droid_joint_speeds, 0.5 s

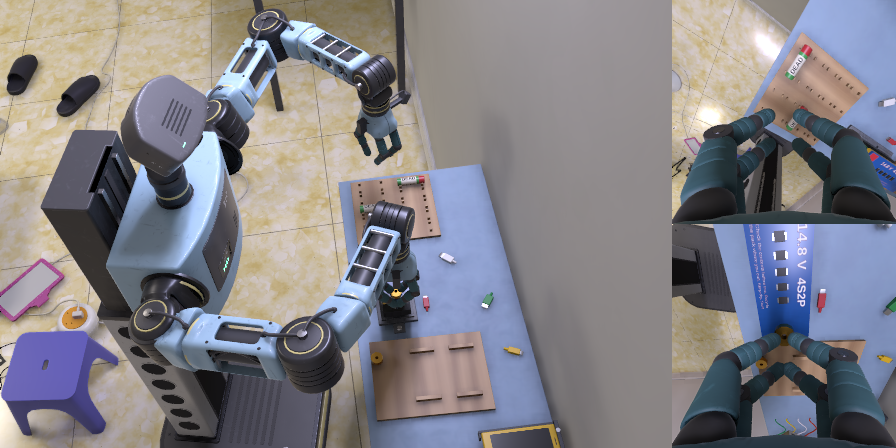R joints 102 17 -100 94 -80 87 -114, 445 -22 110, 1 -8 -100, 99 15 0, 6, tips 18 -11 131, 19 12 131, -19 5 129, -19 -6 129. L joints 109 81 -98 122 -81 97 -4, 385 324 151, 0 -1 -100, 70 -71 1, 17, tips 19 17 131, 19 -17 131, -19 -17 130, -19 17 131. Torso joints 620. Base. Camera 531 -813 1411, -14 59 -80, 99 11 -9

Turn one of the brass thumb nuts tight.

[0.07, -0.02, -0.08, 0.00, 0.22, -0.12, 2.10, 1.00, 0.002, -0.004, 0.002, 0.000, 0.006, 0.002, 0.000, 0.006, 0.002, 0.000, -0.006, 0.002, 0.00, 0.00, 0.00, 0.00, 0.00, 0.00, 0.00, 0.84, 0.000, 0.000, 0.000, 0.000, 0.000, 0.000, 0.000, 0.000, 0.000, 0.000, 0.000, 0.000, 0.000, 0.000, 0.000, 0.000]
